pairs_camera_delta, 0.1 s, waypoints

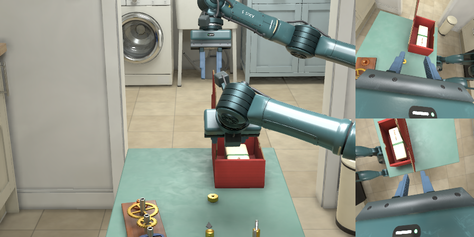R 91 -120 1549, 0 100 -5, -100 0 4, 31. L 111 41 1220, 2 33 94, 100 -2 -1, 50. Base. Camera 642, -1 -94 -35

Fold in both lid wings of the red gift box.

R: position x=+0 y=+0 z=+0 rotation rx=+0.0 ry=+0.6 rz=+0.3 | L: position x=-16 y=+4 z=-2 rotation rx=+1.2 ry=-0.1 rz=+0.1 grip=-2 | base forward=+0 left=+0 turn_left=+0.0
